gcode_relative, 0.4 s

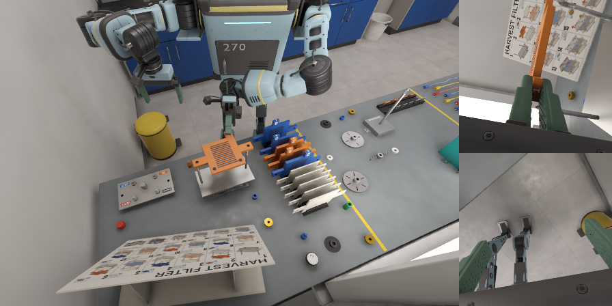R 419 -289 240, 0 0 -100, 0 -100 0, 110. L 527 -58 187, 100 1 -7, -6 -3 -100, 9. Base. Camera 986 -10 726, -57 -6 -82, -5 100 -4

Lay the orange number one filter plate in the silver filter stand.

T2 G91 G1 X1.4 Y-2.9 Z-8.3 A0.1 B-0.4 C-0.6 S0.0
